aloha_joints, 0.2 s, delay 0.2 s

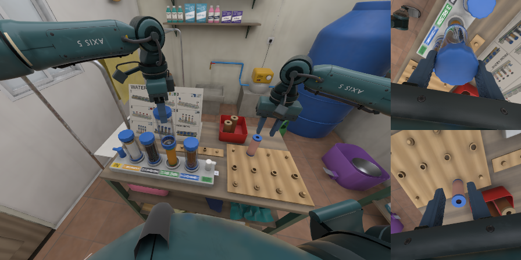R joints 100 74 -92 115 -84 96 -110, 390 -340 244, 0 1 -100, 49 87 1, 34. L joints 112 12 -98 78 -68 91 156, 478 6 317, 0 0 -100, 100 1 0, 57. Torso joints 466. Base. Head -13 42. Camera 111 -18 560, 72 -17 -67, -22 -98 0
[1.950, 0.201, -1.710, 1.368, -1.194, 1.586, 2.728, 0.52, 1.747, 1.294, -1.600, 2.000, -1.457, 1.675, -1.917, 0.31, 0.466, 0.000, 0.000, 0.000, -0.224, 0.733]

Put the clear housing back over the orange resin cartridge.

[1.880, 0.212, -1.755, 1.423, -1.253, 1.501, 2.756, 0.43, 1.747, 1.293, -1.600, 2.000, -1.457, 1.675, -1.917, 0.31, 0.466, 0.000, 0.000, 0.000, -0.224, 0.733]
